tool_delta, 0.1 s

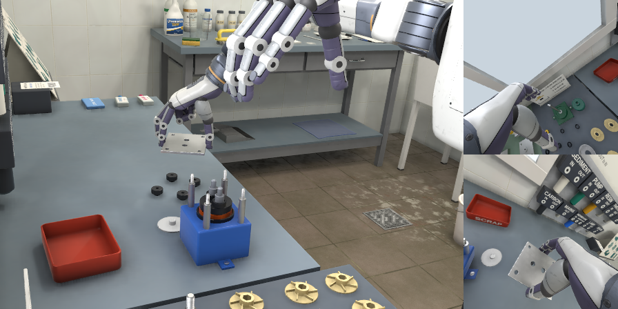R -71 365 948, -1 100 0, -100 -1 3, 80, tips 15 0 125, 24 95 126, 7 95 125, -10 42 56, -22 42 51. L 64 114 476, 0 100 0, 92 0 39, 96, tips 15 12 123, 21 -106 124, 4 -106 125, -13 -107 122, -28 -104 102. Base. Camera 505, 2 38 92, 100 -6 0

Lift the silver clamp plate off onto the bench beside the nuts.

R465515540499500515485t501525500i499488501m500485499r500500500l501500501 L500500500 B500500500
